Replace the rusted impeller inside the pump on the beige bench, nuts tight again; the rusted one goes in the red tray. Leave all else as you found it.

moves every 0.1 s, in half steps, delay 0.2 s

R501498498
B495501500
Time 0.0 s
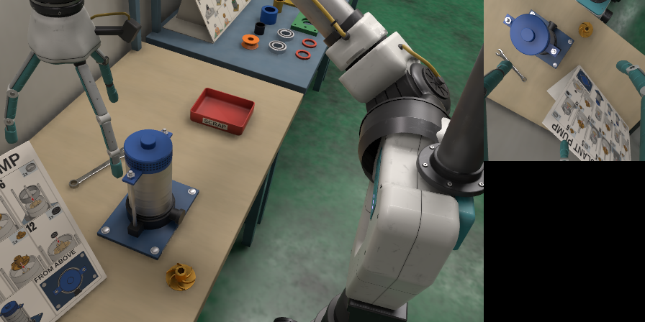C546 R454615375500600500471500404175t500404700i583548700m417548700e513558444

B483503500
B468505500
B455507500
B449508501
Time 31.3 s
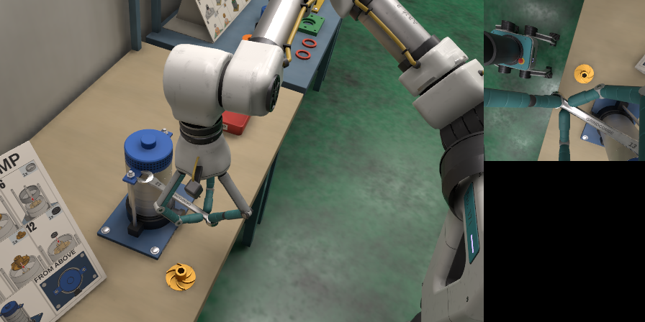C546 R504653363511599493419513557011t500489667i511506666m490506666e547566443

R512418526t500499501i493498496m507498496e539468517
R523436552500502500500i495499497m505499497
R532460583
R540480608500504498500i494499497m506499497
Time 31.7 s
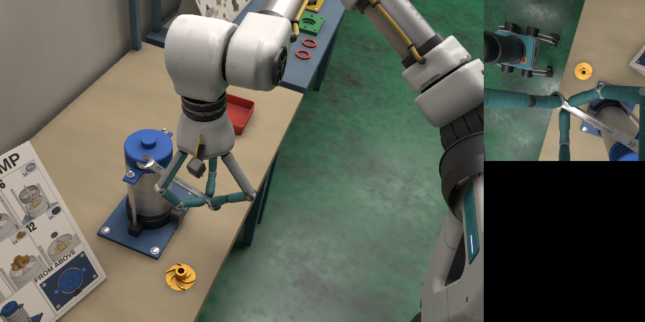C546 R505640366510599493419512557011t500490666i511506666m490506666e553560446

R543492613i493498496m507498496
R541500605501504498500t500501500e582530569
R533518580502504500500i492498495m508497495e563528551
R520540551t500502500i491497495m509497495e539530536
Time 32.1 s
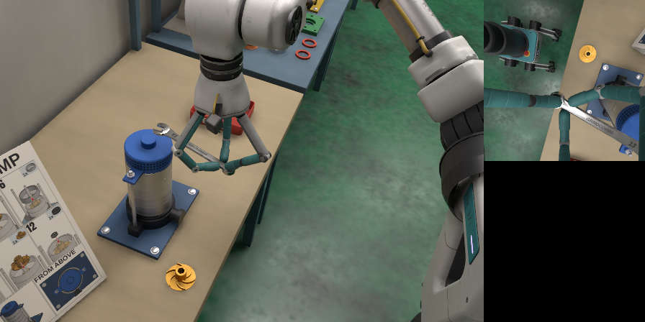C546 R510637381511599492420513558011t500489666i511506666m490506666e563563455

R510558524t500503499i490497494m510497494e515530521
R502564508t500501500i492498495m508498495
R498560500t500499501i495499497m506499497
R498554499m505499497
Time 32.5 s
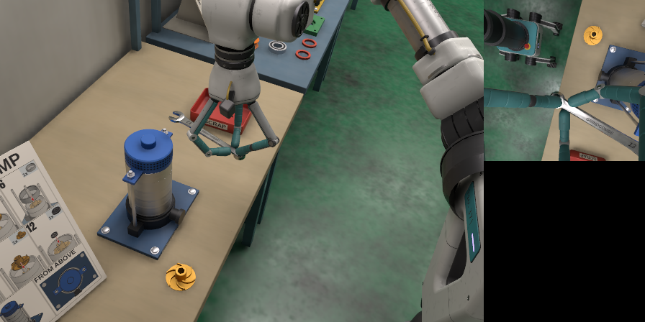C546 R514642392511599492421514560010t500490666i511506666m490506666e571568462

R500542498
R500524498
Ri493498496m506498496
Rt500501500m507498496
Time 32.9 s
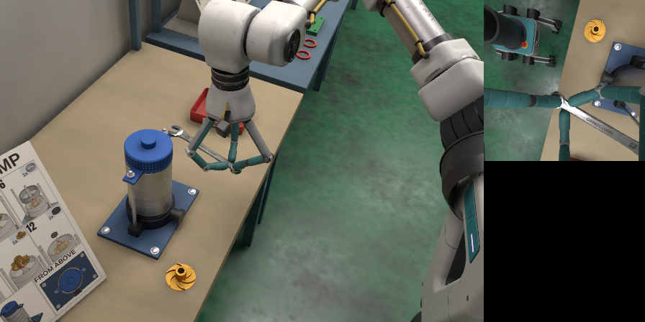C546 R514653392511599492421514559011t500489667i511507666m489506666e570572463

Rt500501499i492498495m508498495
hold
R501498498t500503499i490497494m509497494
R500500498500498500500t500499501i493498496m507498496
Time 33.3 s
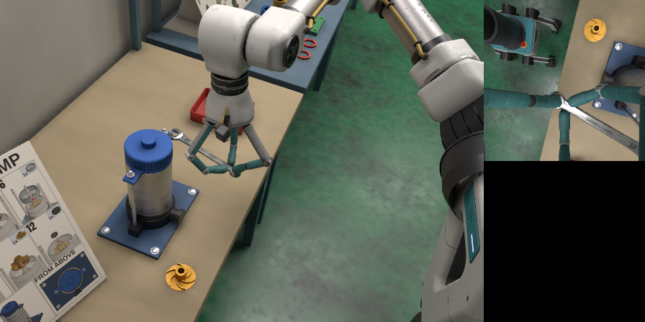C546 R514654392511599492421513560011t500490666i511507666m489506666e570573463

R498504499i495499497m505499497
R490504502
R484502504500498500500
R483500508500496500500
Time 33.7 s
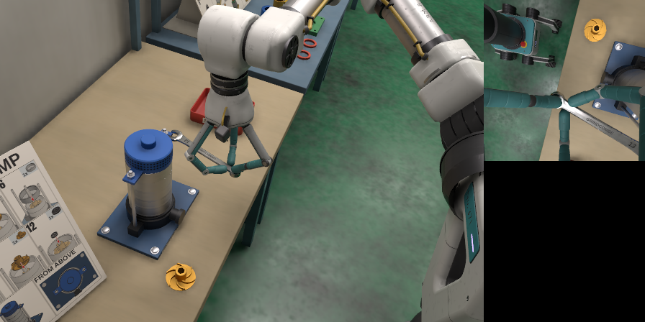C546 R514654392511599492420513559011t500489666i511506666m490506666e569573463

R484498510500494500500
R484498504500500500500
R483500496500508500500
R488500495500506500500
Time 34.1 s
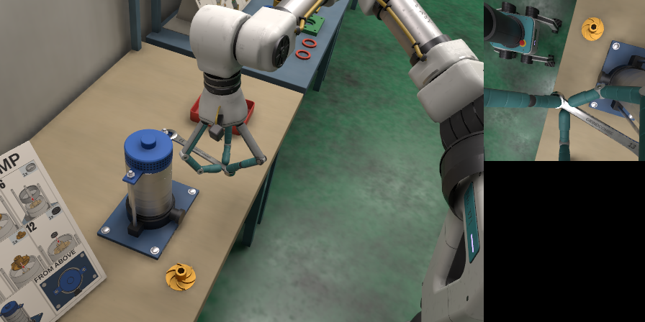C546 R511655394511599492419514557011t500489666i511506666m489506666e568574463

R496500499500502500500i493498496m507498496
R502498501500498502500t500501500i492498496
Rt500502499i492498495m508498495
Rt500503499i491497495m509497495
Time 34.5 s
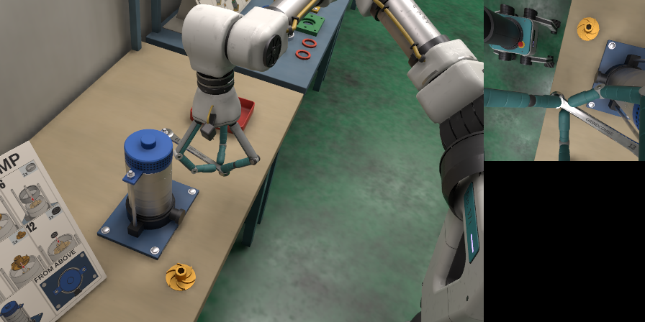C546 R509655394512599492421514559011t500489666i511506666m489506666e567574462

Ri490497494m510497494
Rt500504499
Rt500504498i489496493m511496493
R502498501500496500500t500505498i488496493m512496493
R508498506500492500500
R511500512500486500500t500504498
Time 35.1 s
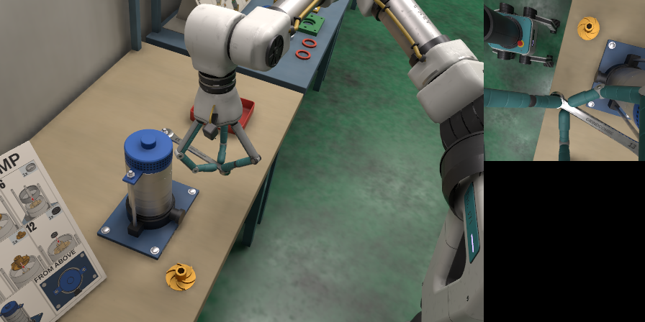C546 R509655394511599492420514559010t500490666i511506666m489506666e568574463

R512498516500482500500
R512498518500480500500
R513498520500480500500t500501500i491498495m509498495e516502508
R514498523502476500500t500498501i496500498m505500498
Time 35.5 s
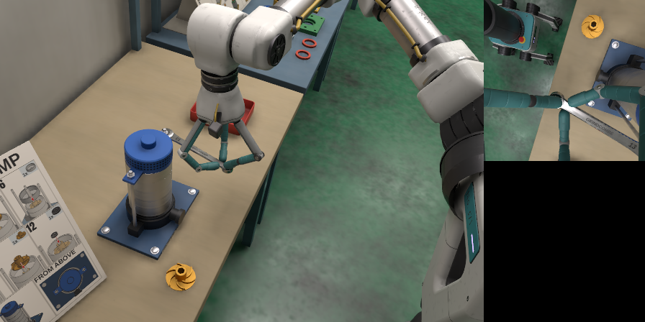C546 R510655396511599492417514553010t500490666i510506666m490506666e569575464

R515498529502470500500
R517496537500464500500t500499501i494499497m505499497
R517496545500458500500t500501500m506499496
R516496552500454500500i493498496m507498496
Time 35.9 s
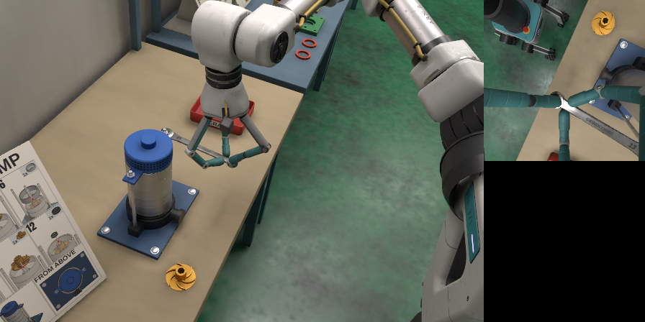C546 R513655400512599494410514542011t500489666i511506666m489506666e572575465

R513498554502452500500t500502499i492498495m508498495
R509498553502452500500t500503499i491498495m509498495
R505498554502452500500i490497495
R501498555500452500500t500504498i490497494m510497494
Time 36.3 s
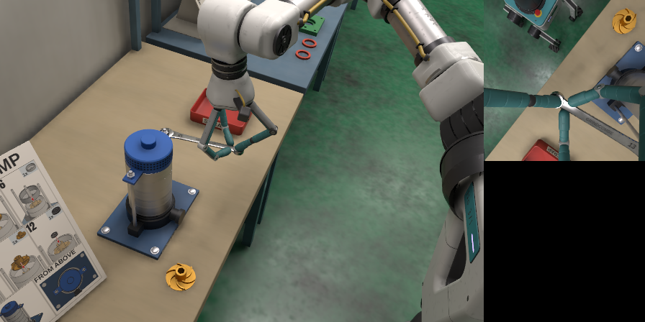C546 R515655410513599498402514514011t500489666i511506666m489506666e578579469

R497498556500452500500i489497494m511497494e523512511
R493498557502450500500t500505498i488496493m512496493
R490496554502450500500t500505498
R486496553502450500500
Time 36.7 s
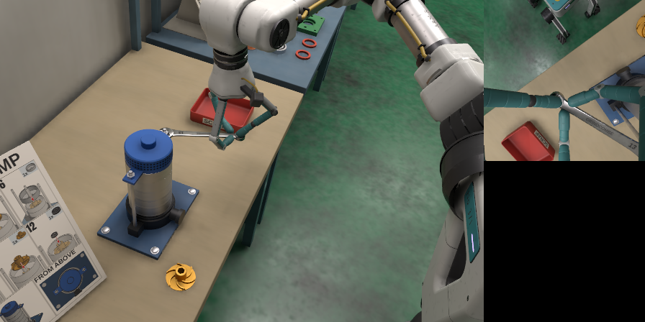C546 R515655419514599501401514491010t500490666i510506666m489506666e581581470

R481496552502452500500t500503499i490497494m510497494
R477498551502452500500t500499501i493499496m507499496
R475498549502452500500t500498501i496499498m505500498
R470498546500450500500
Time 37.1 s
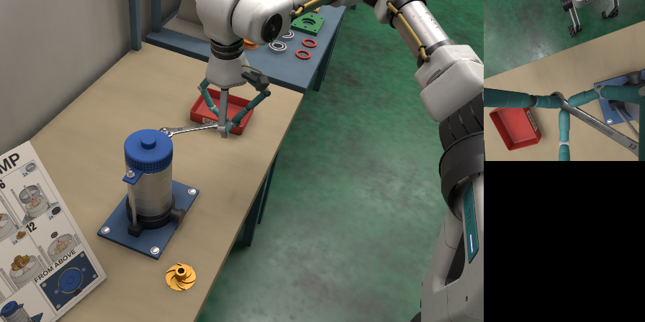C546 R513655429513599505408514463010t500490666i510506666m489506666e583582471

R467498545500450500500i494499497m506499497e496502499
R465496541500450500500t500501500i494498496
R460496538502450501500i493498496m507498496
R457496537502452501500t500502500i492497496m508498496
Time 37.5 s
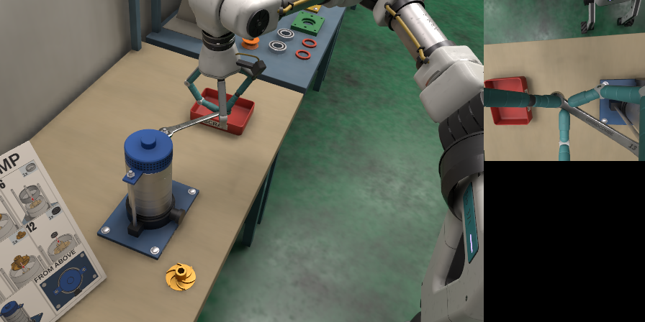C546 R507655438511599509424514436011t500489666i511506666m489506666e582583471

R454498533500452502500t500502499i491497495m509498495
R454498529500452502500t500503499m509497495
R451498526500450502500t500504498i490497494m510497494
R450496522502450501500i489496494m511497494
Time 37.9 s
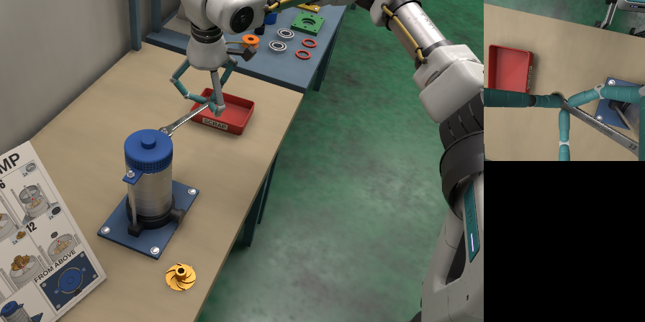C546 R500655445508599511445514418011t500489666i510506666m489506666e579584471

R447496519502450500500t500505497i488496493m512496493
R446496515500452500500t500504498
R443496511500452500500t500500501i493498496m507498496e468498485
R448496508500456502500t500498502i496499498m505500498
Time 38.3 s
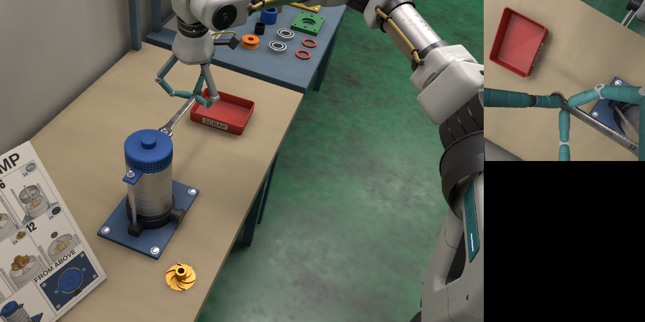C546 R492655449505599513467514407010t500490666i510506666m489506666e575585469

R457498502502462501500t500498501
R471498501502474501500i495499497m505499497
Rt500500501i494498496m506499496
R495496497500494502500t500501500i493498496m507498496
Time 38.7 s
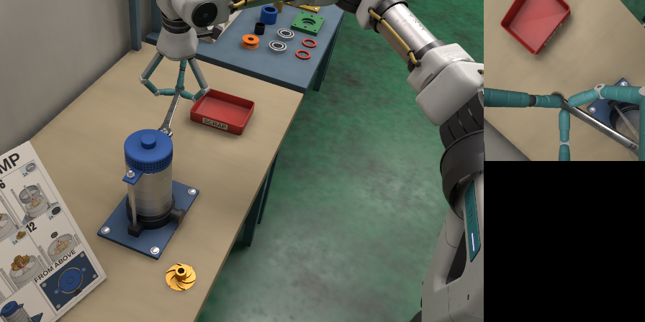C546 R483655451501599514491514401011t500489667i511506667m489506666e570584467

Rt500502499
R501496498t500502498i492497495m508498495
Rt500503499i491497495m509497495
R503496497t500503498i490497494m510497494
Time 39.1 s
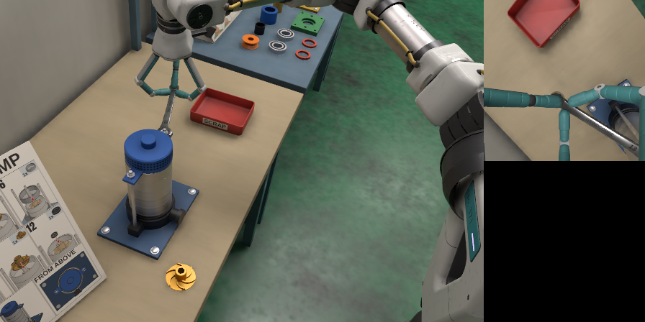C546 R481655451500599515498515401011t500489667i510506666m489506666e569585466

R512496497500508500500t500504498i490496494m511497494
R518496498500514500500t500504498i489496494m511496494
R516496500
R509494502500508498500t500500501i493498496m507498496
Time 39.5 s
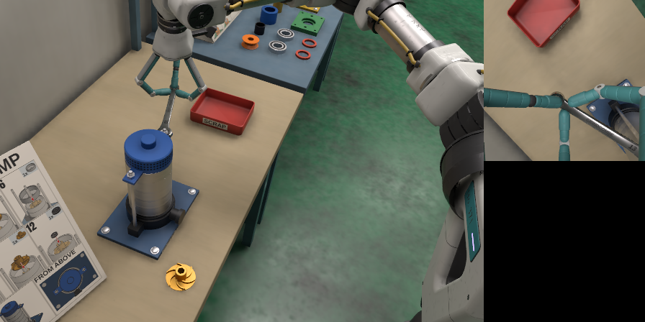C546 R481655451500599514496514401010t500490666i510506666m489506666e570585467

R501496506500502498500t500498501i496499498m505500498
R496496509500498500500i495499497m505499497
R493496516500496500500t500499501m506499497
R494494520i494498496
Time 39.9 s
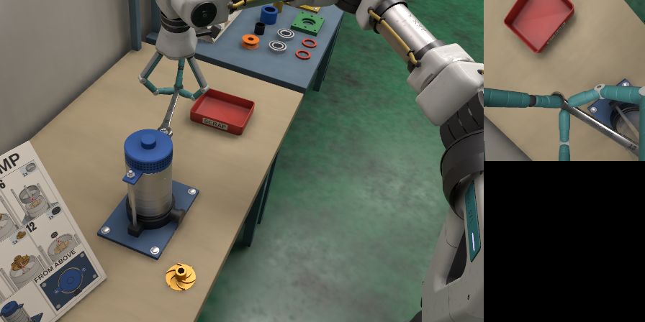C546 R483655452501599514492514401011t500489666i511506666m489506666e570585467

R495488524t500501500i493498496m507498496
R495482522t500502499i492497495m508498495
R497484515i491497495m509498495
Rt500503499m509497495
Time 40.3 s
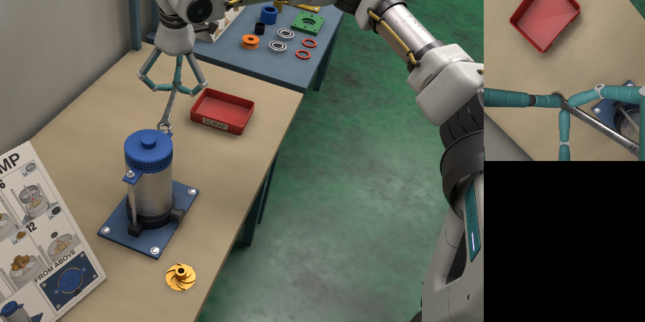C546 R481654455501599514493514401011t500489667i511506666m489506666e570585467

Rt500503499i490497494m510497494
Rt500504499i489496494m511496494
Rt500504498i488496493m512496493
hold
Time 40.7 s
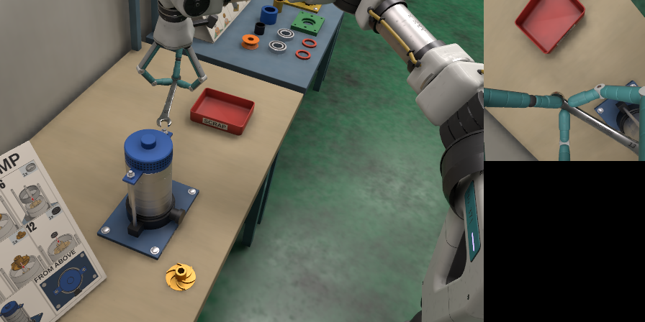C546 R481653457501599514493514401010t500490666i511506666m489506666e570585467

R501484498500506500500i489496493
R501462498500518500500t500500501i492498496m508498496
R499436496500536500500t500498502i495499498m504499498
R494412491500554500500e476458475
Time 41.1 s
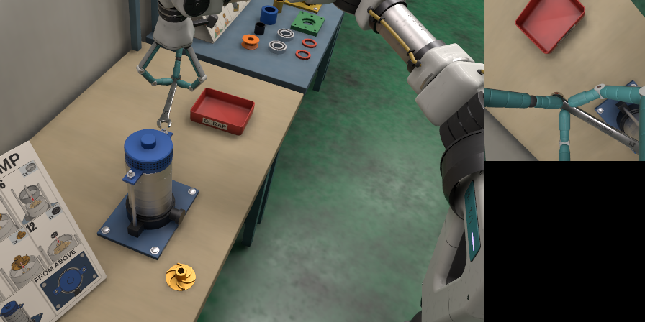C546 R481653457501599514492514401010t500491665i510507666m490507666e570584467

R484414485502572500500i494498497m506499497e461456466
R472434476502584500500e445464458
R462462468502592500500t500501500i493498496m507498496e435474452
R454482464502594500500t500501499i492497495m508498495
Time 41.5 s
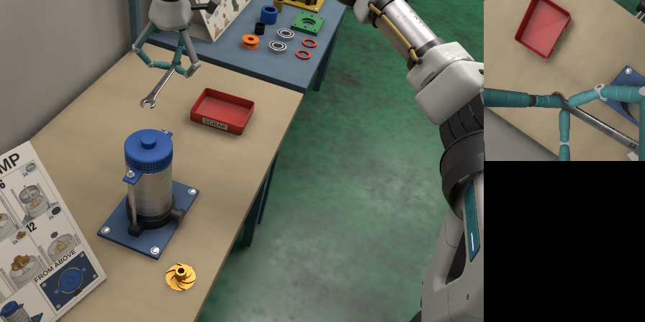C546 R480641456505599514467514407011t500489667i511507667m489506667e567579464

R450492463501594498500t500502499i491497495m509497495
R450494461502596500500i490497494
R450496461502596500500t500503499m510497494e433500442
R451496460502596500500i489496493m511496494e435500441
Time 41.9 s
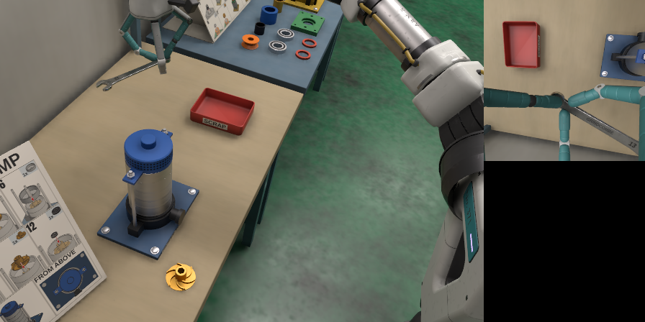C546 R472637450513599509420516442011t500490666i511506667m489506666e553575453

R451498460500596500500t500503498m511496493e441502440
R451498460500596500500t500503499e443504442
R452498462500594500500t500502500i490497494m510497494e447508443
R454496462500594500500t500498502i494499497m506499497e449508442
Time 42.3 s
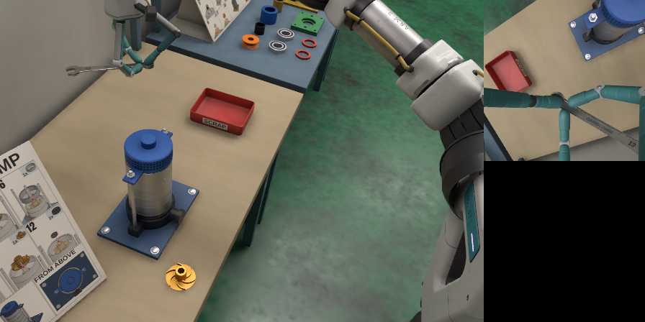C546 R465637444517599502403517486010t500490666i511506666m490506666e545574446

R456496461500596500500i495499497m505499497e452508444
R455496459500596500500e456508445
R454498462500596500500i493498496m506498496e458510446
R454496462500596500500t500501500m507498496
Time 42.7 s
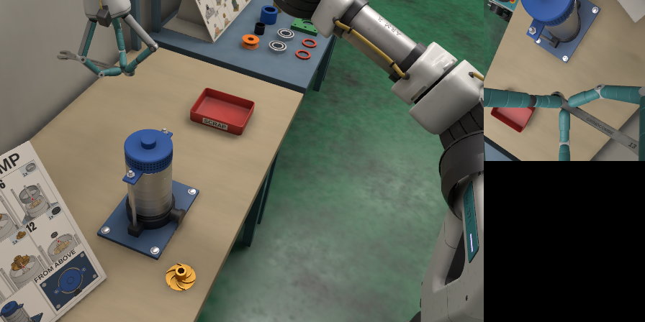C546 R457637438516598493409518538011t500489667i511506666m489506666e538575436

R458496461500596500500t500501499i492497495m508498495
R457496459500596500500t500502499i491497495
R457498459499596502500t500503499m509497495
R457498459499596502500t500503499i490497494m510497494e489498478
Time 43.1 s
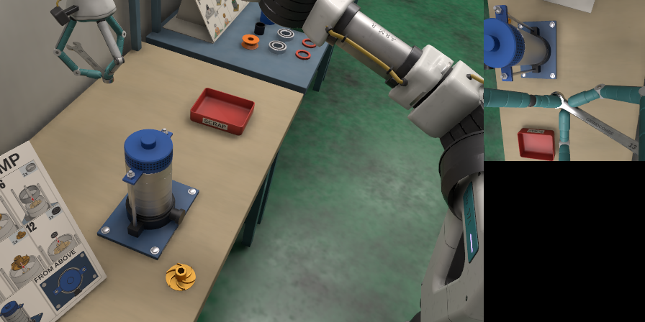C546 R449637431511598485443519580011t500490666i511506666m489506666e532576429

R457496459499596502500i489496493m511496494
R459496458498596500500t500503498m512496493
R459504456498596500500t500503499
R457510459499594502500t500500501i492498495m508498495
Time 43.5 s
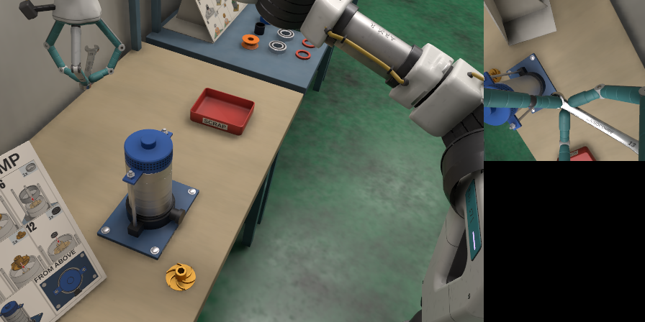C546 R440637425501598481493519598010t500490666i510506666m490506666e531574427

R465530463499582502500t500498502i495499498m505499498
R477562473499560502500e497512507
R488602482499538502500i494498497m506499497e495530512
R494634491500522502500e493544516
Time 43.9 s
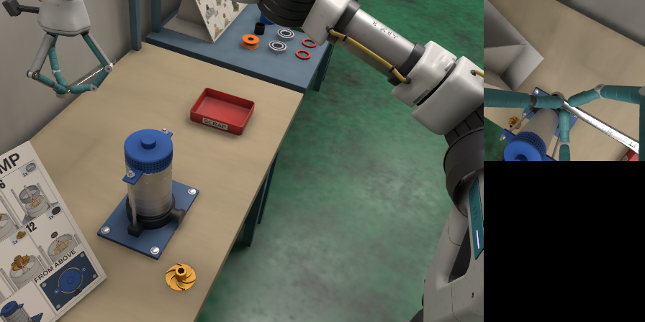C546 R432639418491598482543520588011t500490666i511506666m490506666e532574427

R501648494500512502500t500501500i492498495m507498495e491562521
R505658497500508500500t500502499i492497495m508498495e485574516
R501654498i491497494m509497495e485576508
R503644497500504502500t500503499i490497494m509497494e482576502
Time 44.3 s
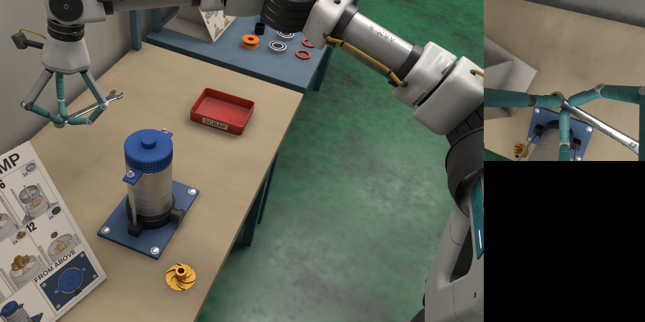C546 R430659416487598483558521579011t500489667i511506667m489506667e532579430

R505624497500504502500t500503499i489496493m510496494e483572496
R505602497t500502499i491497494m509497494e486562493
R503578497t500499501i493498496m507498496
R501558498t500498501i495499497m505499497
